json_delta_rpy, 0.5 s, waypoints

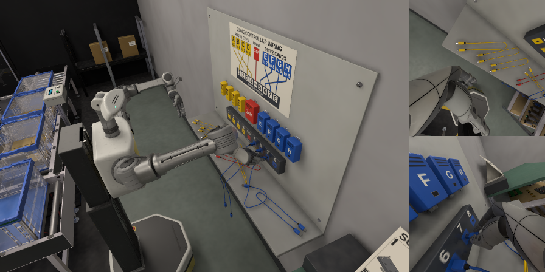R 719 -192 937, 87 -9 -49, -7 -100 5, 1, tips 17 41 135, 16 67 137, 7 49 67, -11 46 60. L 463 408 990, -24 -89 -38, -37 -28 89, 104, tips 9 10 133, 25 -112 135, 6 -113 135, -11 -113 131. Base. Camera 160 -1030 1856, 24 76 -60, 93 -37 -10

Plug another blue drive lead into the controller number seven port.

{"right": {"position": {"x": 3.9, "y": -0.3, "z": 0.2}, "grip": 0.00, "thumb": {"thumb_x": 3.0, "thumb_y": 16.0, "thumb_z": -6.0}, "index": {"index_x": 3.0, "index_y": -18.0, "index_z": -6.0}, "middle": {"middle_x": -0.8, "middle_y": 0.0, "middle_z": -0.4}, "ring": {"ring_x": 0.0, "ring_y": -0.1, "ring_z": 0.0}}, "left": {"position": {"x": -0.2, "y": -0.1, "z": 0.1}, "index": {"index_x": 0.1, "index_y": 0.0, "index_z": 0.0}, "middle": {"middle_x": 0.0, "middle_y": 0.1, "middle_z": 0.0}}, "base": {"forward": 0.1, "left": 0.0, "turn_left": 0.0}}
